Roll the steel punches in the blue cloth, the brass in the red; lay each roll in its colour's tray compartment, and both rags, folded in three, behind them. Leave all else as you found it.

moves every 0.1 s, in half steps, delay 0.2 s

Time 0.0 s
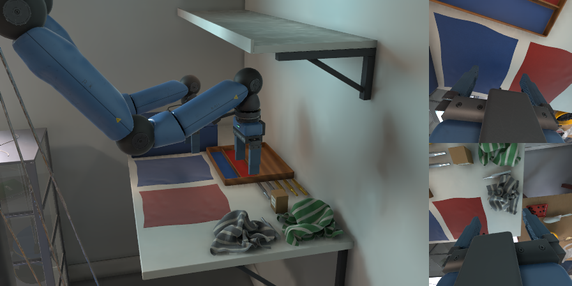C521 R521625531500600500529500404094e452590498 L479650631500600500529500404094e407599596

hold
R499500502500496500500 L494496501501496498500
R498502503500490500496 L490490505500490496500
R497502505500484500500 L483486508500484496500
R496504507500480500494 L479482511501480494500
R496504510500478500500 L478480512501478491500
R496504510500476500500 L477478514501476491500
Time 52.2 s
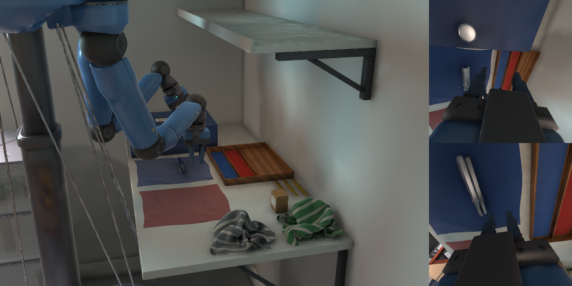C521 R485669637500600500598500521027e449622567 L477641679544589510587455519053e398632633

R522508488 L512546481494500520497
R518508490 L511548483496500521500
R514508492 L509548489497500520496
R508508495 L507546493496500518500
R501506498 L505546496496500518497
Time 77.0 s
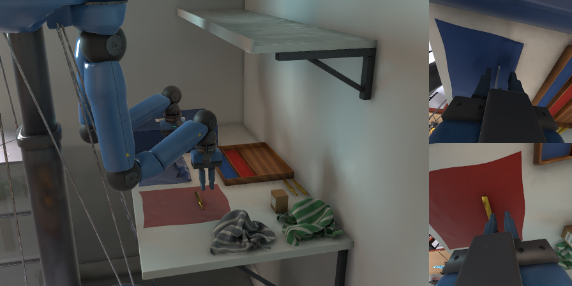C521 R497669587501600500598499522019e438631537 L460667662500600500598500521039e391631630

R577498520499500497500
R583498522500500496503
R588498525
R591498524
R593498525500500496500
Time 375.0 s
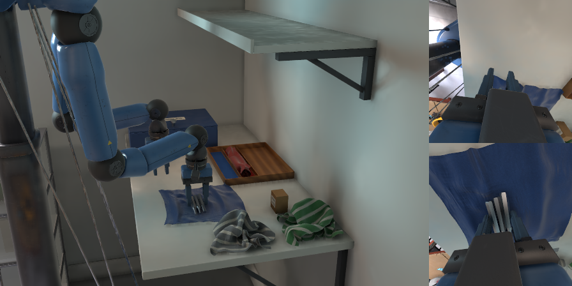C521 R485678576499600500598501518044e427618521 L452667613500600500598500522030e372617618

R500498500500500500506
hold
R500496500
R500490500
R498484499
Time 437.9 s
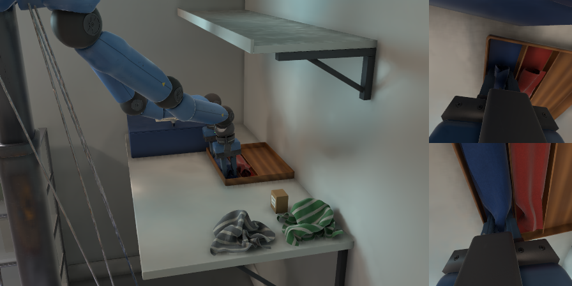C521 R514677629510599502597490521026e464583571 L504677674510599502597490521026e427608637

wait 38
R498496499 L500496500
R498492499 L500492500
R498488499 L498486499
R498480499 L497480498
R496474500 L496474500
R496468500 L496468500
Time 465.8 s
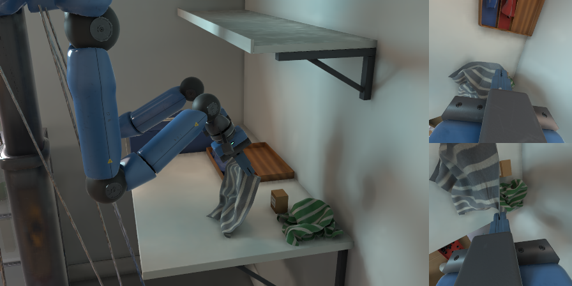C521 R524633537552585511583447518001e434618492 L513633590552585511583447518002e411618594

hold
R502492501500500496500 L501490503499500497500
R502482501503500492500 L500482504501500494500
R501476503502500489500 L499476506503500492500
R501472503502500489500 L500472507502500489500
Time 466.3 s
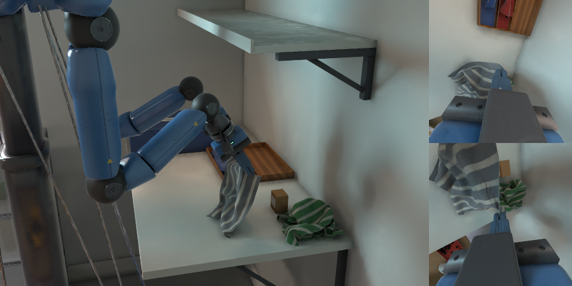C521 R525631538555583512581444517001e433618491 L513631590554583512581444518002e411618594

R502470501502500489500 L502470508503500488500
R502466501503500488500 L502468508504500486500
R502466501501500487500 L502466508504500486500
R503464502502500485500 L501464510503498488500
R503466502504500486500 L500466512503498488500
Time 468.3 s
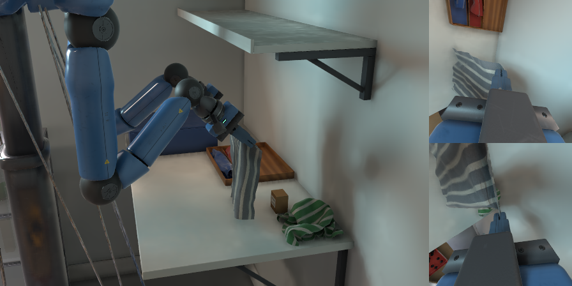C521 R526612540572567517565426514001e431618489 L514612594573567514565426514002e405618595

hold
hold
hold
hold
hold
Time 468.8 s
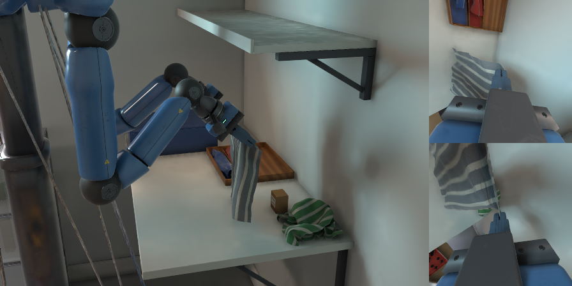C521 R526612540572567517565426514001e431618489 L514612594573567514565426514002e405618595

hold
hold
hold
hold
hold
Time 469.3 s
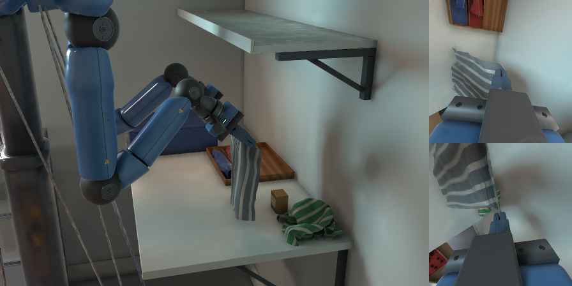C521 R526612540572567517565426514001e431618489 L514612594573567514565426514002e405618595

hold
hold
hold
hold
hold
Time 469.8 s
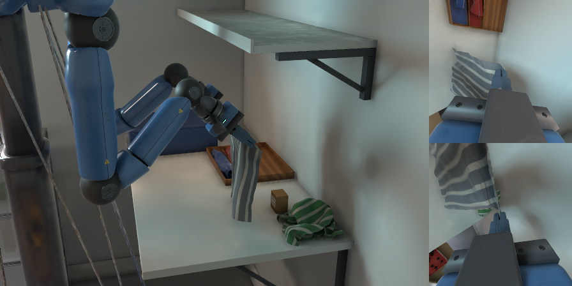C521 R526612540572567517565426514001e431618489 L514612594573567514565426514002e405618595

hold
hold
hold
hold
hold
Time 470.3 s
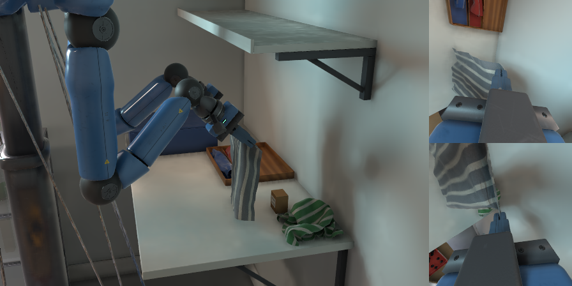C521 R526612540572567517565426514001e431618489 L514612594573567514565426514002e405618595

hold
hold
hold
hold
hold
hold
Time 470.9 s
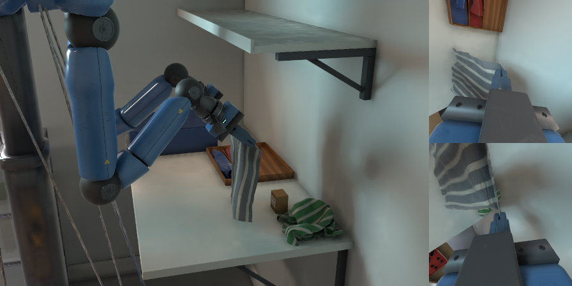C521 R526612540572567517565426514001e431618489 L514612594573567514565426514002e405618595

hold
hold
hold
hold
hold
hold
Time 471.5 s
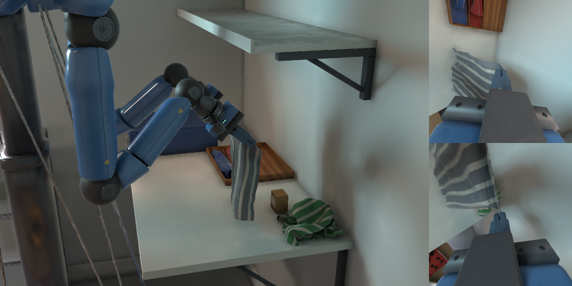C521 R526612540572567517565426514001e431618489 L514612594573567514565426514002e405618595

hold
hold
hold
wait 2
R507500500498502499500 L507490504503498499500
R516500505 L517482503
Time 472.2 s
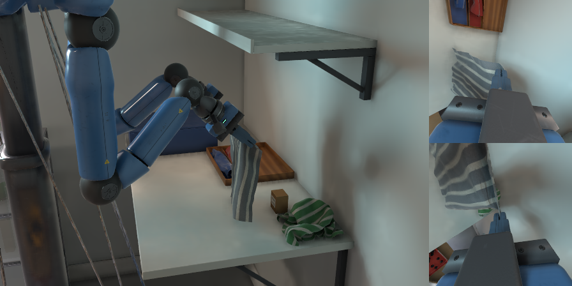C521 R526612540572567517565426514001e431618489 L514612594573567514565426514002e405618595

R523502505499502497500 L524484503503498499500
R527502505 L526488507501498498500
R530502505499500497500 L530490509
R530500505 L530492509502500497500
R527500505499500497500 L528494508
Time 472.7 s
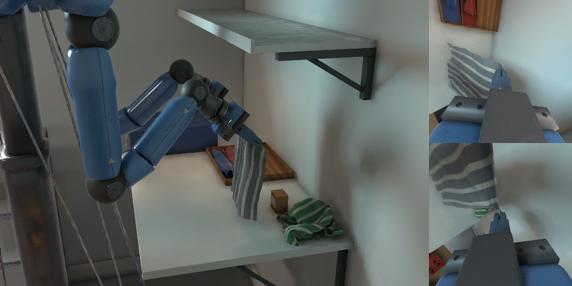C521 R533613542574565517564424514001e435618492 L521608595574566516564425514002e413618594

R524502503 L524496508
R520502503501502498500 L517496506499498497500
R514502500 L514498504
R508506498 L508502503
R504508498 L503506502502500501500
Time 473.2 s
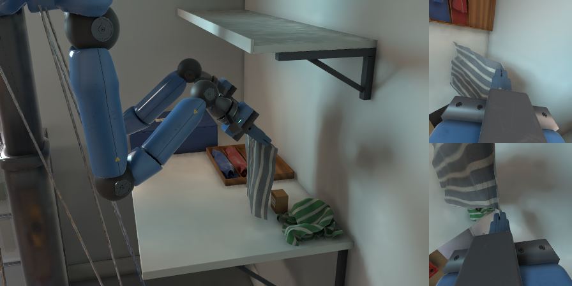C521 R538613543575564517563423514001e438618495 L526608597575564516563423514002e417617594

R501512498499500502500 L501512503501500503500
R501516498 L501516503
R502520497498500503500 L502518501500500504500
R501520498497500505500 L499518502
R495520497499502506500 L494518501500498504500
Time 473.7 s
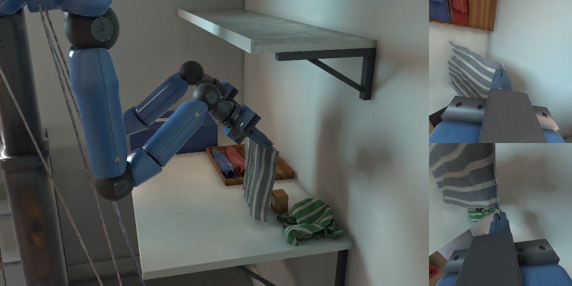C521 R538617543573566517564425515001e438618494 L527611597573566515565425514002e417617594

R489518495499502506500 L488518500499498506500
R478518493499500506500 L479518496499500506500
R470518491499500506500 L470518495500500507500
R464518489497500508500 L464520494500498507500
R461520490497500508500 L461520494497498508500
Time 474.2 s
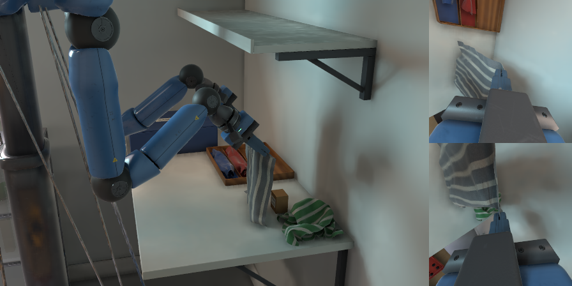C521 R533622542570570516568429515001e435618492 L521616596570570515569429515002e414618594

R461522490497502508500 L459520493499500509500
R462522488497502508500 L462522493499500509500
R466522490496500510500 L465524495499500509500
R466526490498500511500 L465526495498500511500
R466528490497500512500 L465528495497498512500
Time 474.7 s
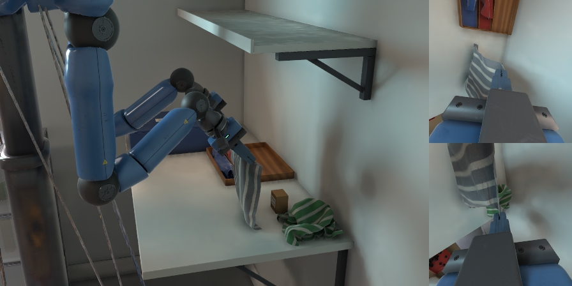C521 R523627540564575514574434517001e429618488 L511622594564575514574434516002e406618595

R466530490496500514500 L467530493498498515500
R469530490495502516500 L467530493498500515500
R467532489495502516500 L465530495498500515500
R466532490497500517500 L465530495497500517500
R468530491497500517500 L467530496497498517500
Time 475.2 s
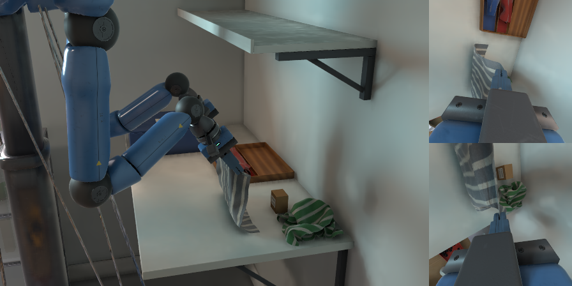C521 R514635538554583512581445518001e426617485 L503630592554583511581445518002e401618596

R469530490495500516500 L468530494497498517500
R470530491495500516500 L468530494498500515500
R470530491497500517500 L470532495498500515500
R470530491497502517500 L470532495497500517500
R470530491495502516500 L470530495498500518500
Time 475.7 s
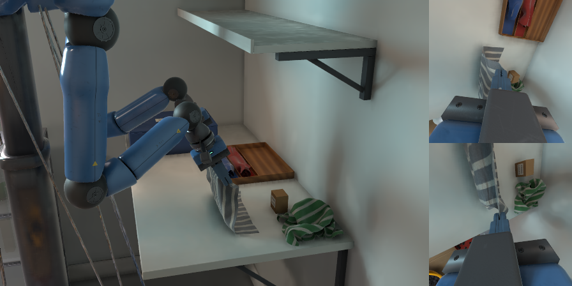C521 R506643536542590510588457520001e423617483 L494638590542590509588457519002e398618596

R472530492495500516500 L472528496498500518500
R473530490495500516500 L472528496497500517500
R473530490495500516500 L472530496498498515500
R470530491496500514500 L470532495498498515500
R470530491496500514500 L470530495498500515500
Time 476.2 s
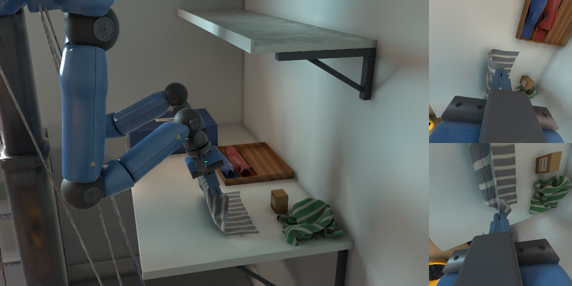C521 R499651534529595507593470521001e422617482 L487646588529596506593471521002e396618597

R474528493496502514500 L472528496499500513500
R478524493498502511500 L476522497498500511500
R487514494499500506500 L487512499
hold
hold
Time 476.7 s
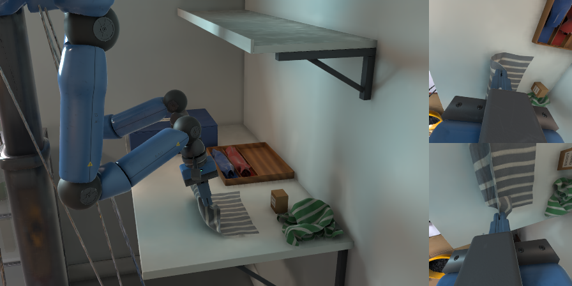C521 R493656533521598505595478521001e421616481 L482651587521598504595479521002e394618597

L499502502
hold
hold
hold
R492506495497500505500 L490506501501500506500
R483510494496500510500 L482510498499500509500
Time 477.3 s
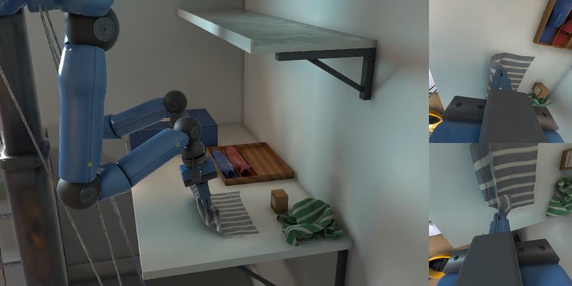C521 R493656533521598505595478521001e421616481 L482651587521598504595479521002e394618597

R477512495497500512500 L477514495499500513500
R474514493496500514500 L473516495498500515500
R472514492496500514500 L471518494498500515500
R474516493496500514500 L473518495499500513500
R474518493497500512500 L474518496499500513500
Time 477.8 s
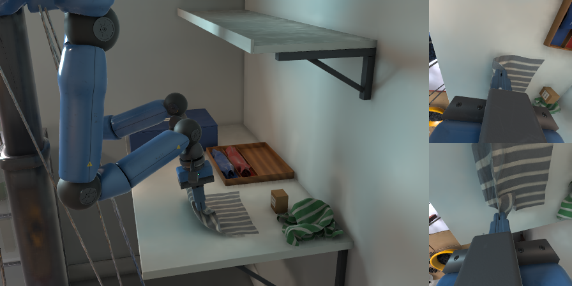C521 R488659532511599503597489522001e421616481 L476655586511599502597489521002e393618597

R476520492496500510500 L474520496498498511500
R480520494496500510500 L479520496498498511500
R486518496496500510500 L485518498498500511500
R495514497496500510500 L494516501499500509500
R503510499499500509500 L503512502499500506500
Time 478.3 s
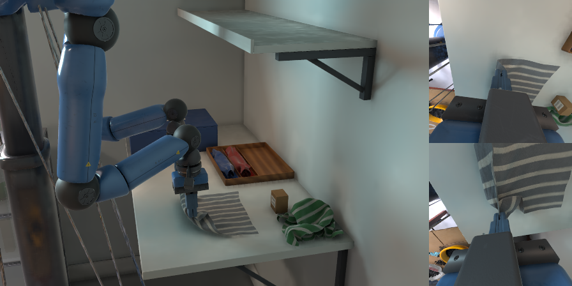C521 R482664531502600500598498522001e420616480 L470660584501600500598499522002e393618597

R511508502499502506500 L511510502499500506500
R515508502499502506500 L516510505500500507500
R516508501497500508500 L517510506500500507500
R518506502 L518510504499500506500
R518508502497500505500 L520512506499500506500
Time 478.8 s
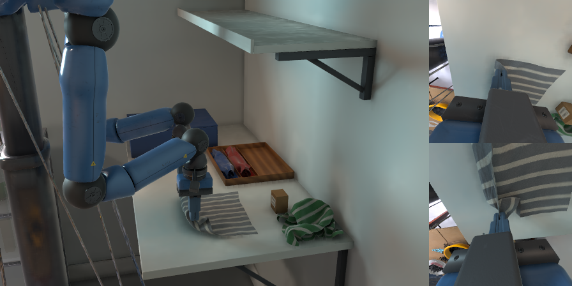C521 R485666531495600499598505521001e424617484 L473663585495600499597505522002e398618596

R517508503499500506500 L517512506499500506500
R517510503499500506500 L520512506499500506500
R518510502499500506500 L521514504500500507500
R518510502499500506500 L521514504500500507500
R520512503499500506500 L520516506500500504500
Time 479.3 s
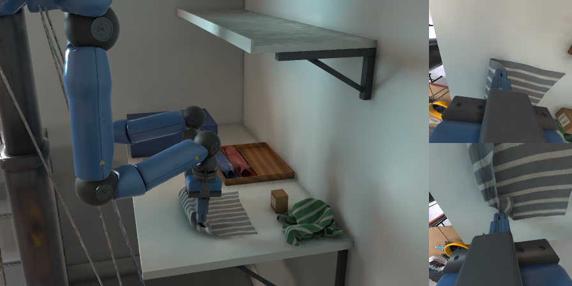C521 R490669532489599498597511521001e430618489 L479667586489599497597511522002e406618595

R517514503497500508500 L519518507499500506500
R515514502497500508500 L517518506499500506500
R513514501499500506500 L516518505499500506500
R513514501499500506500 L514518504500500507500
R511514502497500505500 L512516503500500507500
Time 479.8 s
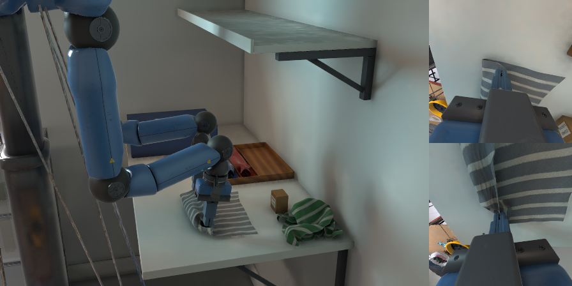C521 R494673533483598497596517521001e436618493 L484672587483599496596517521002e414618595

R509510501498500503500 L510512504
R504504500 L505508503
hold
hold
hold
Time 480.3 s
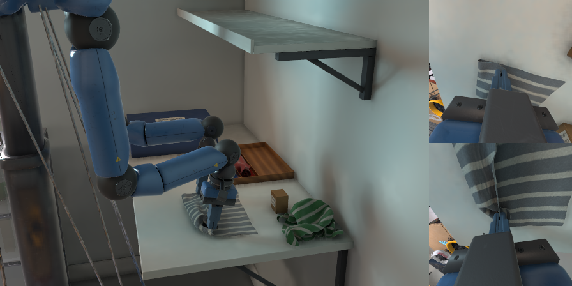C521 R496675534480598496596520521001e439618495 L486675588480598495596520521002e418617595

R495492497499500497500 L494490499501500498500
R489484495501500494500 L486482496501500494500
R482478496501500491500 L480476497503502492500
R478476493502500489500 L476474497504502490500
R478476493502500489500 L474474496504500490500
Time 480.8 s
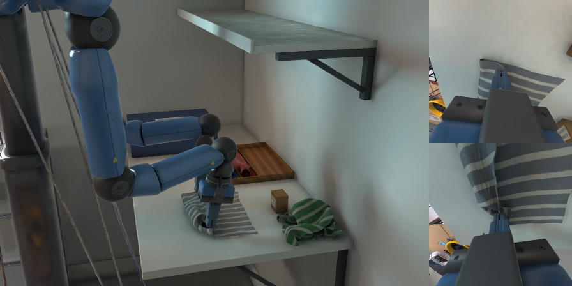C521 R494671533485599497597515521001e436618493 L484671587485599497597515521002e414618595

R478480493501500491500 L473478495503500492500
R476484492501500494500 L473482495501500494500
R475488491501500494500 L473486495501500494500
R474490493 L471488494501500494500
R472490492500500496500 L468490494
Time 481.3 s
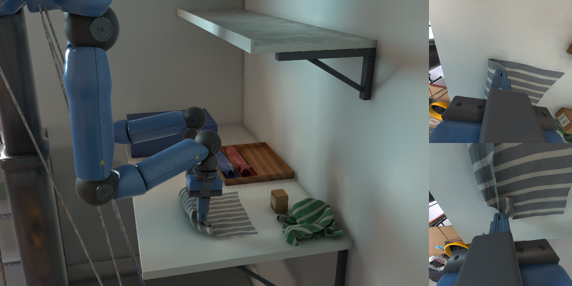C521 R487667532493600499597508521001e427618487 L477666586493600498597507521002e403618595

R470492491500500496500 L467492493502500497500
R470496491 L468494491
R472502492 L468502494
R474506493 L470508495
R472512492499500502500 L471514494501500503500
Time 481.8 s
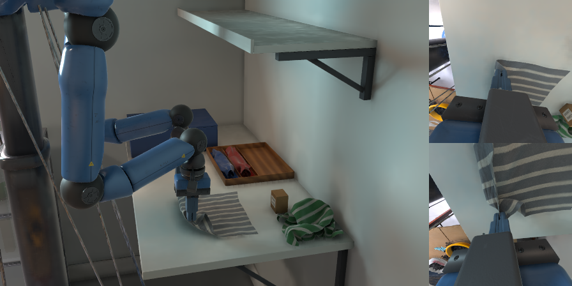C521 R480666530495600499598505521001e421617481 L468665583495600499598505521002e394618597

R473516490498500503500 L471520494500500504500
R475518491 L471522494500500504500
R475520494500500504500 L472522496500500504500
R474522493499500506500 L474524496500500504500
R476522492497500508500 L474526496499500506500
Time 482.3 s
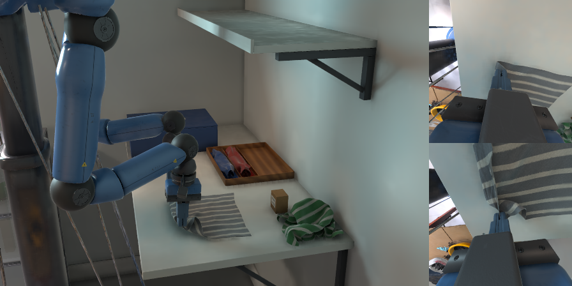C521 R474670528492600498597508521001e417615477 L462670582492600498597508521002e388617598

R481520493497500508500 L477524495499500509500
R484518495499500506500 L482520498500500507500
R490510496
L496502500
L497500501
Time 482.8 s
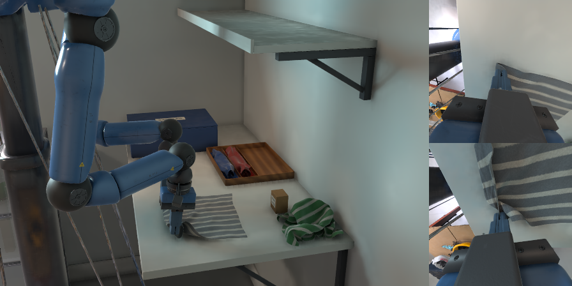C521 R469675527487599497597513521001e416615476 L457675581487599497597513521002e386616599

hold
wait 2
R498502496499500502500 L494502501
R495504497 L491506499
R493504496499500502500 L487508499
R493504496498500503510 L487506499499500502510
